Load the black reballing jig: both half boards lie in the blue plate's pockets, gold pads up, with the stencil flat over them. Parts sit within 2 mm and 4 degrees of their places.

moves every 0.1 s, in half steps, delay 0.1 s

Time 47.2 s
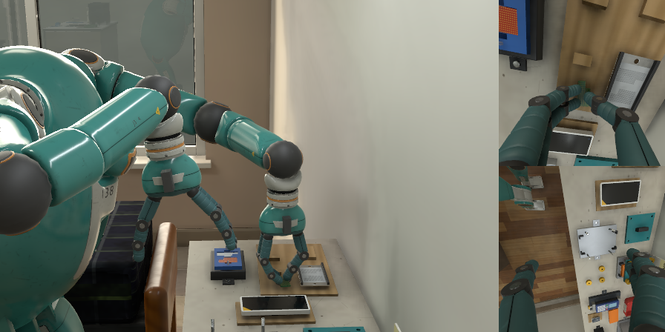C516 R476603492517598496598483501126t500425646i512574647m488574647e433561429 L517641549501600500598499519003t500511646i512491647m488491647e481580614

L474486526504546500500
L463486535504562500500
L457486541506576500500
L455488545506582502500
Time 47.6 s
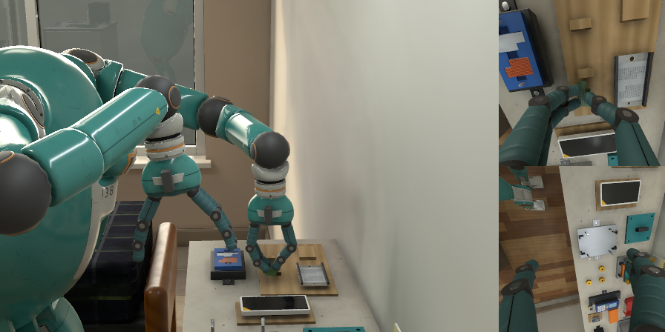C516 R476603492517598496598483501126t500425646i512574647m488574647e433561429 L511638555502600502598499479003t500511646i512491647m488491647e482578622

L453488545508582503500
L453490545508580503500
L455492545508580505500
L457494543508580507500
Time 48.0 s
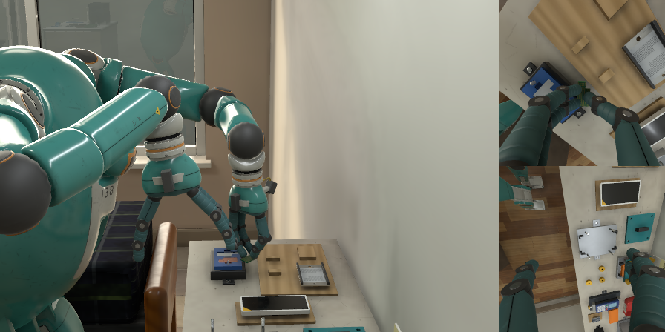C516 R476603492517598497598483501126t500425646i512574647m488574647e433561429 L500635566504600506567502426003t500511646i512491647m488491647e482575634

L459496541508574507500
L465498534506562504500
L472498526506550504500
L481498519504534502500
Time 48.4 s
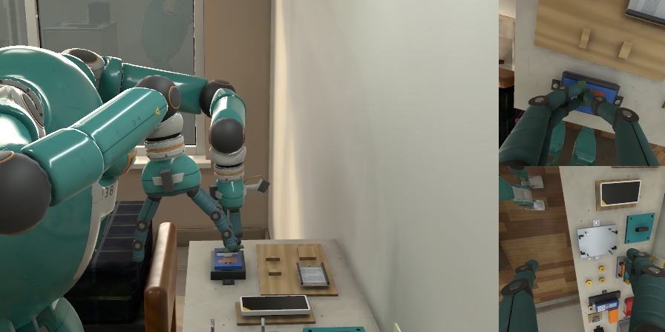C516 R476603492517598496598483501126t500425646i512574647m488574647e433561429 L492634574504600509520508402003t500511646i512491647m488491647e482572642

L489500511502520502500
L496502506502510502500
hold
hold
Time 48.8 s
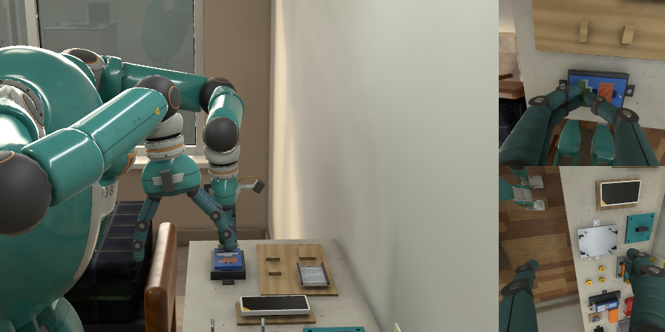C516 R476603492517598496598483501126t500425646i512574647m488574647e433561429 L489634576504599510506509401003t500511646i512491647m488491647e481571645

hold
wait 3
L498506498498500500500
L498512496498500498500
L500514496
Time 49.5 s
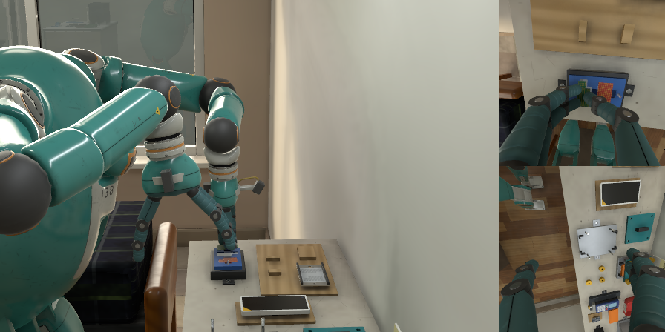C516 R476603492517598496598483501126t500425646i512574647m488574647e433561429 L489635576505599509507509401003t500511646i512491647m488491647e481571645

L500510498
L500508500
L500508500
hold
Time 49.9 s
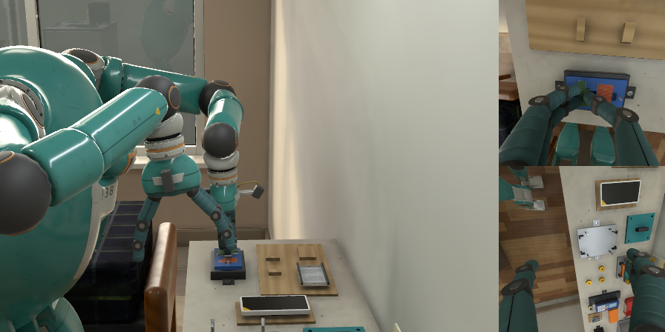C516 R476603492517598496598483501126t500425646i512574647m488574647e433561429 L489637575505599509507509401003t500511646i512491647m488491647e481572644

L498502498
L498502498500500502500
L498502498500500504500
L500500498500500506500
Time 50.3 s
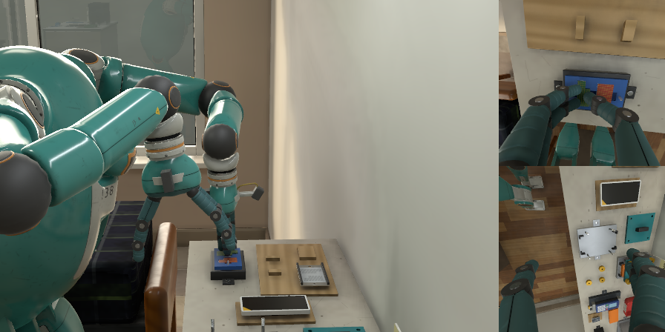C516 R476603492517598496599483501126t500425646i512574647m488574647e433561429 L489638575504600509507509401003t500511646i512491647m488491647e481573644

L500500500499498508500
L502500500
L500502500500500502500
L500500500
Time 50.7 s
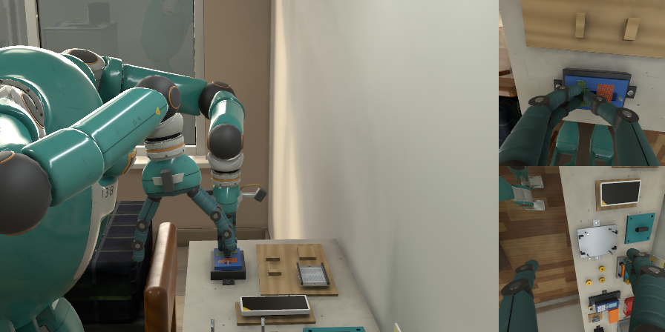C516 R476603492517598496599483501126t500425646i512574647m488574647e433561429 L489638575500600509507509401003t500511646i512491647m488491647e481573644

L500500500
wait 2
Lt500492496i500506497m500506497
Lt500496498i500502498m500502498
Lt500501499i500498499m500498499
Lt500503500i500496500m500496500
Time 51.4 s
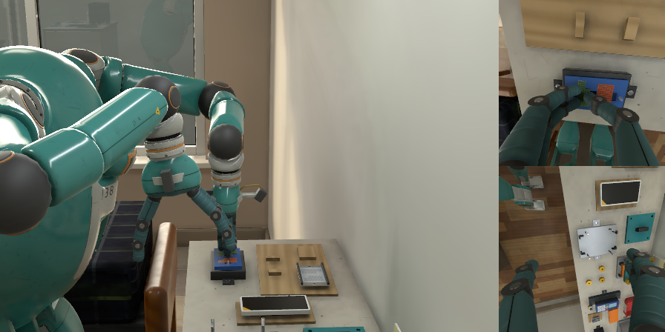C516 R476603492517598496598483501126t500425646i512574647m488574647e433561429 L489638575500600509507509401003t500511645i512491646m488491646e481573644

hold
L500498500
L500494500
L500490500
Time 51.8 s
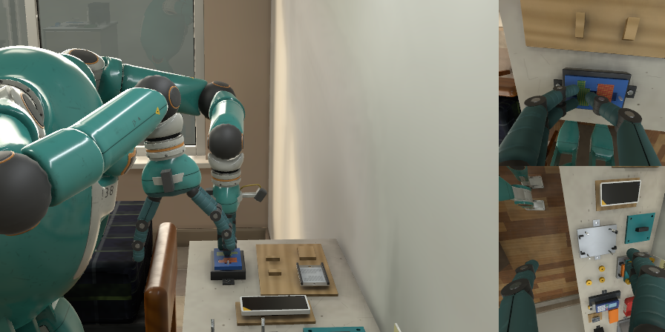C516 R476603492517598496598483501126t500425646i512574647m488574647e433561429 L489638575500600509507509401009t500514645i512488646m488488646e481573644

L500488500
L500486500
L500488500
L500492500
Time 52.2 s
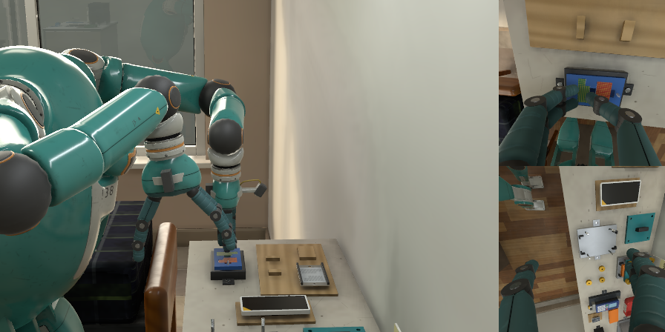C516 R476603492517598496598483501126t500425646i512574647m488574647e433561429 L489635575500600509507509401009t500514645i512487646m488487646e481572644

hold
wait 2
L500498500
L502496500498500500500t500504500i500495500m500495500
L504496498496498496500t500513500i500487500m500487500
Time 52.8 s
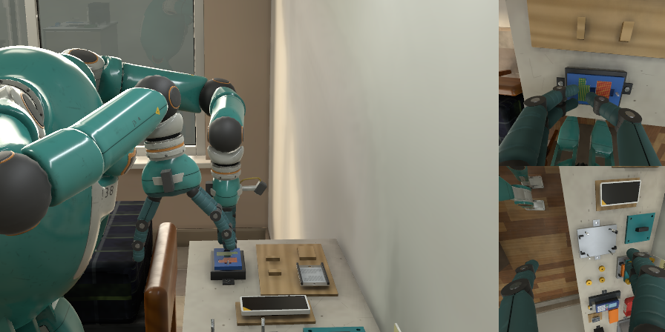C516 R476603492517598496598483501126t500425646i512574647m488574647e433561429 L489634575500600509507509401009t500514645i512487646m488487646e481571644

L506498496493492489500t500520500i500479500m500479500
L519498493482480475500t500525500i500475500m500475500
L531500488469466460500
L541504483455456453500
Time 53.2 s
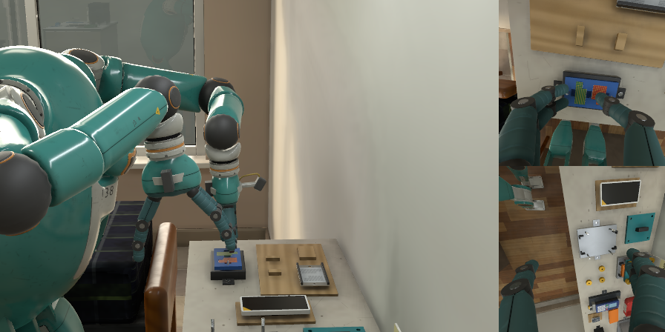C516 R476603492517598496598483501126t500425646i512574647m488574647e433561429 L491634574506600504512503401039t500529646i512473647m488473647e480571647

L550504480445450452500e462564551
L554502476443448462500e459574539
L558502474445448478500
L560506474454448495500
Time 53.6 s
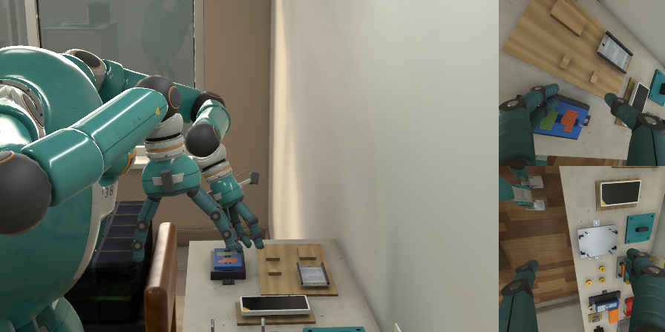C516 R476603492517598496599483501126t500425646i512574647m488574647e433561429 L501634570542588479539462416067t500543645i512459647m488459646e473583657

L562504474463450511500
L564502473474448530500
L564502473487448545500
L558500472498452550500
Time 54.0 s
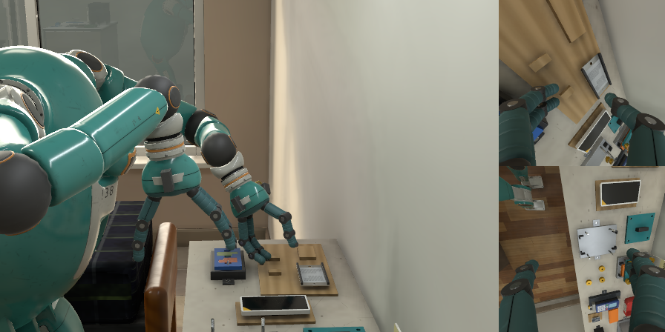C516 R476603492517598496598483501126t500425646i512574647m488574647e433561429 L517634563549583473572444458068t500543645i512458646m488458646e471592652

L552500476506456551500
L544500479513460547500
L537500485515466541500
L531500488514472533500
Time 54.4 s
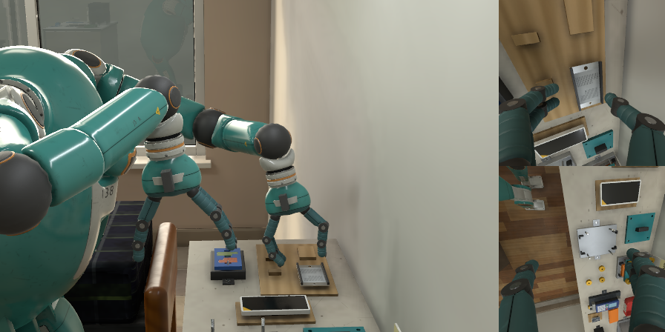C516 R476603492517598496598483501126t500425646i512574647m488574647e434561429 L528635558521597488597478487068t500543645i512458646m488458646e479586629

L525500492512480523500
L516500495509486515500
L508500499505492508500
L504500500
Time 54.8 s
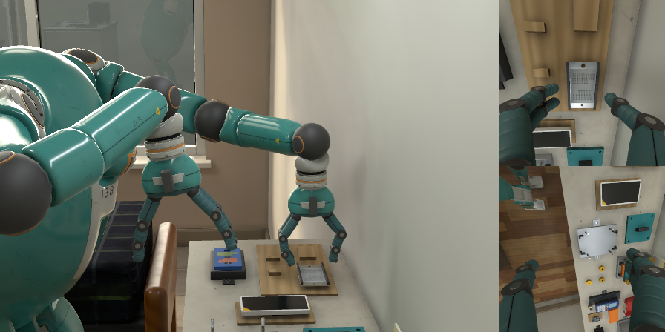C516 R476603492517598496598483501126t500425646i512574647m488574647e434561429 L532635556502600499600498502068t500543645i512458646m488458646e481578612

hold
hold
hold
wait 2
L500510502500498500500
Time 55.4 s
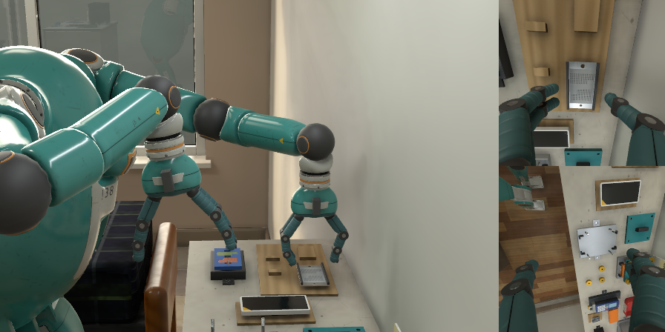C516 R476603492517598496598483501126t500425646i512574647m488574647e433561429 L533635556501600500600499503068t500543645i512458646m488458646e481577610

L500520502
L500526500
L500526500502500502500
L500524500t500495500i500504500m500504500
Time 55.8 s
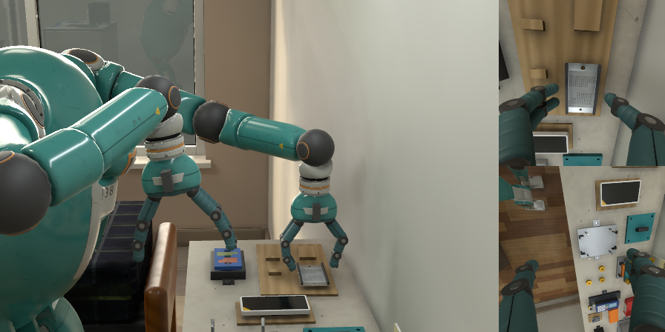C516 R476603492517598496599483501126t500425646i512574647m488574647e433561429 L533638556500600500600500504068t500543645i512458646m488458646e481579610

L500518500500500500500t500497500i500503500
L500510502t500490500i500510500m500510500
L500504502t500495500i500504500m500504500
L500502500t500498500
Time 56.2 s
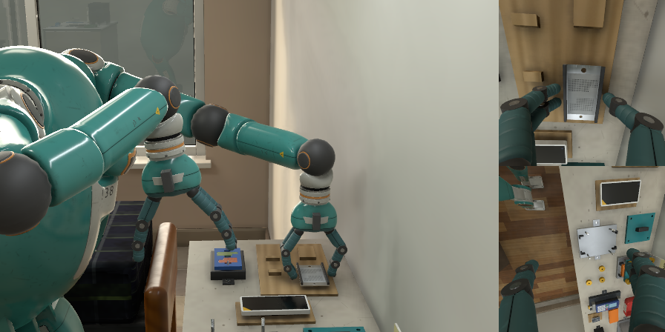C516 R476603492517598496598483501126t500425646i512574647m488574647e433561429 L533642556500600500600500504059t500539646i512462647m488463646e480580608

Lt500498500i500502500m500502500
Lt500491498i500507499m500507499
Lt500485497i500511498m500511498
Lt500484496i500512498m500512498
L500492500t500484497i500513498m500513498
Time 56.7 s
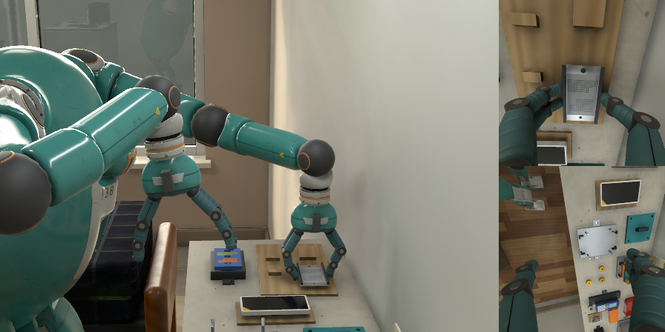C516 R476603492517598496599483501126t500425646i512574647m488574647e433561429 L533643556500600500600500504051t500534645i512466646m488466646e480580608

L498484500
L494476502
L486472505
L461472509500498500500
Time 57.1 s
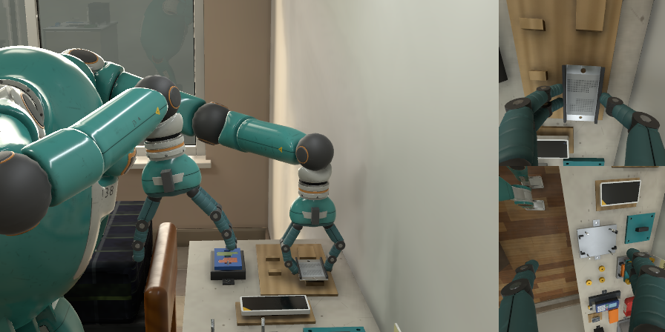C516 R476603492517598496598483501126t500425646i512574647m488574647e433561429 L532639557500600500600500504051t500534645i512466646m488466646e480580610

L435476517
L412480526
L398484529500498500500e490526579
L392490530e494502578
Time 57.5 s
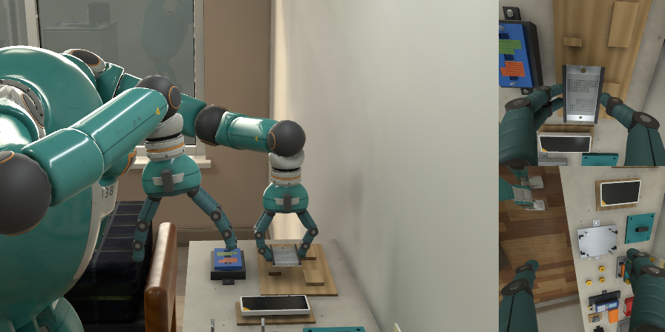C516 R476603492517598497599483501126t500425646i512574647m488574647e433561429 L516634561501600500600499505051t500534645i512466646m488466646e480584623

L394498528e495492568
L410504523500498502500e492502548
L430508519e494502534
L453506513e498492522
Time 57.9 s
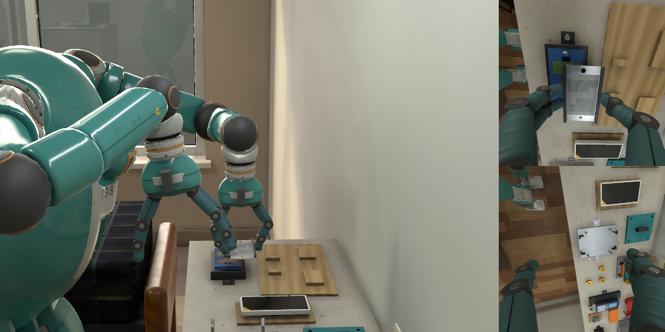C516 R476603492517598497599483501126t500425646i512574647m488574647e433561429 L495633567501600500600499506051t500534645i512466646m488466646e479584638

L473502506e503488512
L486502503e502492504
hold
hold
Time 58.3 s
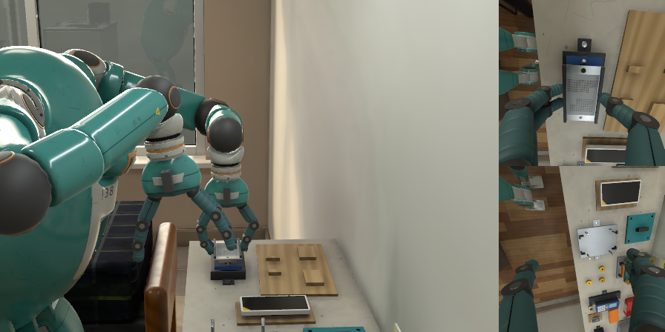C516 R476603492517598496598483501126t500425646i512574647m488574647e433561429 L489634568501600500600499507051t500534645i512466646m488466646e479583641

hold
hold
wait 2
L500500502
L499502508
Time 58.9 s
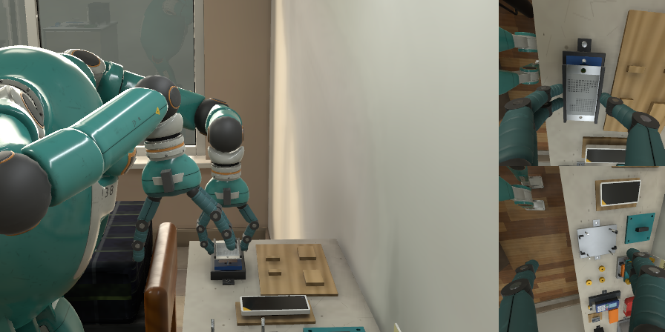C516 R476603492517598496598483501126t500425646i512574647m488574647e433561429 L490634568501600500600499507051t500534645i512466646m488466646e479583641

L499502512500498500500
L501502510
L501504508
L500508506
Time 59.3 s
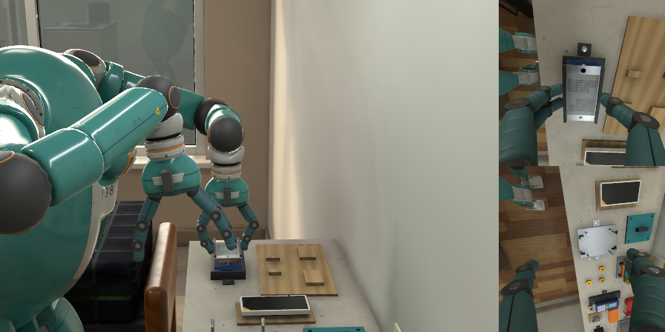C516 R476603492517598496598483501126t500425646i512574647m488574647e433561429 L490635570500600500600499507051t500534645i512466646m488466646e478583643

L500512504
L500512502
L500510500
L500508498
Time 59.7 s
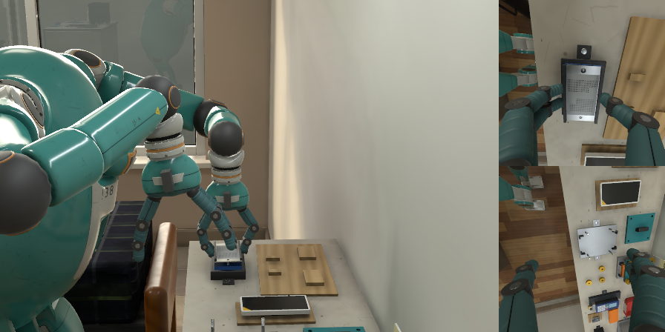C516 R476603492517598496599483501126t500425646i512574647m488574647e433561429 L490637571501600500600499507051t500534645i512466646m488466646e477584644

L500508500
L500508500
L500510500
hold
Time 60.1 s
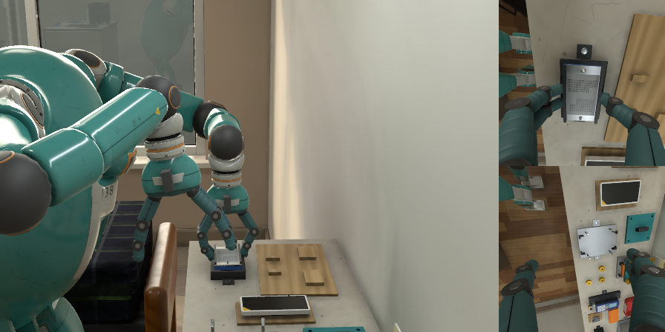C516 R476603492517598496598483501126t500425646i512574647m488574647e433561429 L490639571500600500600500507051t500534645i512466646m488466646e477585644

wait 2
Lt500489498i500508499m500508499
Lt500498500i500502500m500502500
Lt500501500i500499500m500499500
Lt500502500i500498500m500498500
L500498500t500503500i500496500m500496500
L500492500t500503500
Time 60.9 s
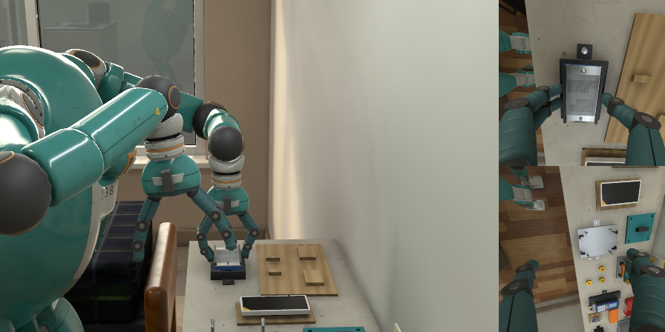C516 R476603492517598496599483501126t500425646i512574647m488574647e433561429 L489639571500600500600500507055t500537646i512465647m488465646e477585644

L500486500
L500482500t500504500i500496500m500497500
L502474500500506498500t500511500i500489500m500489500
L504464502498514494500t500512500i500488500m500488500
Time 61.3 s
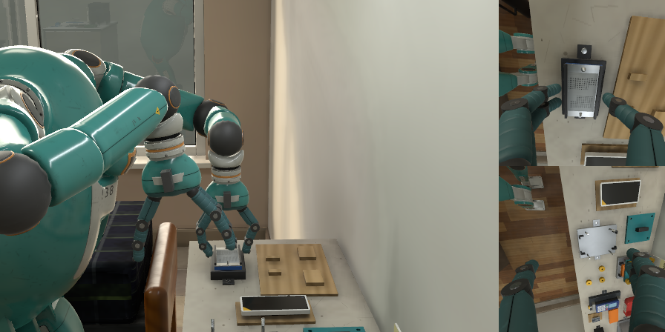C516 R476603492517598496598483501126t500425646i512574647m488574647e433561429 L490636571501600500600499507063t500541646i512461647m488461646e477584644

L506448504497528490500
L508438507495540484500
L509432509496550478500
L509432511496558476500
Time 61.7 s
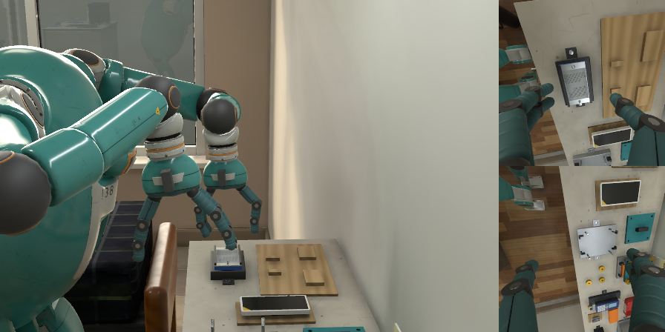C516 R476603492517598496598483501126t500425646i512574647m488574647e433561429 L491626572509600497599491488084t500551646i512450647m488451647e479577647

L511438509498558474500
L511446509502558472500
L511454511504558470500
L511462509506556468500
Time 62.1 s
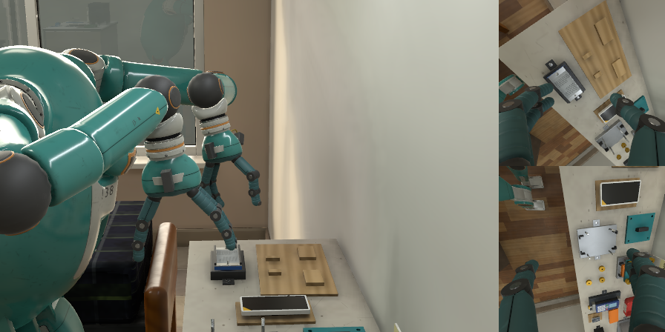C516 R476603492517598496598483501126t500425646i512574647m488574647e433561429 L494611574528595487576470443084t500551646i512450647m488450646e478568654

L511472509508552469500
L509482509510548469500
L507490509510542473500
L508494507508532478500
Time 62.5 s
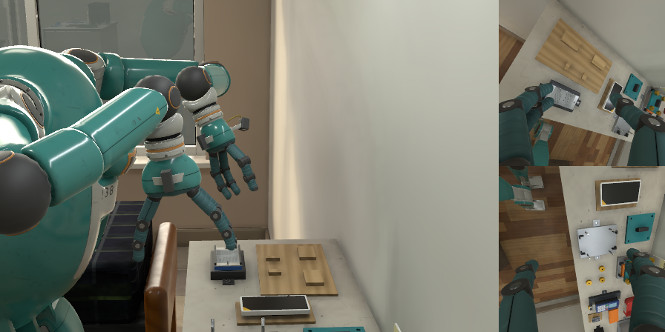C516 R476603492517598496599483501126t500425646i512574647m488574647e433561429 L497605576544587479540460417084t500551646i512450647m488450646e476563661

L506498504505520486500
L502500502505512492500
L502500500502506496500
L502500500500502498500
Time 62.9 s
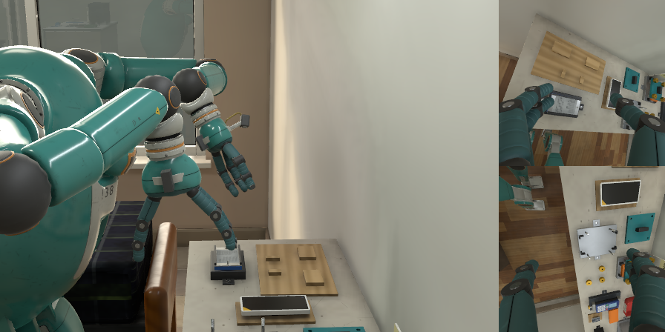C516 R476603492517598496598483501126t500425646i512574647m488574647e433561429 L498604577549584476524461411084t500551646i512450647m488450646e474561665

hold
hold
hold
hold
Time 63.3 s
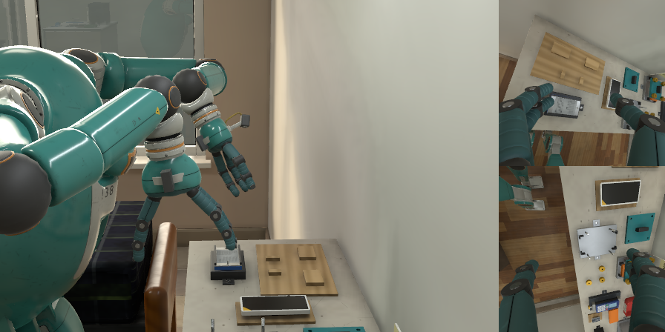C516 R476603492517598496598483501126t500425646i512574647m488574647e433561429 L498604577549584476523461411084t500551646i512450647m488450646e474561665

hold
hold
hold
hold
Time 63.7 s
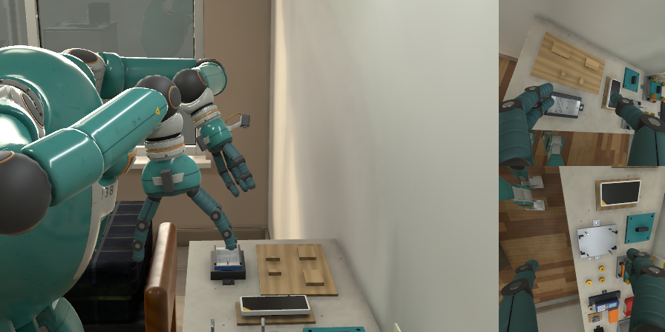C516 R476603492517598496598483501126t500425646i512574647m488574647e433561429 L498604577549584476523461411084t500551646i512450647m488450646e474562665

done
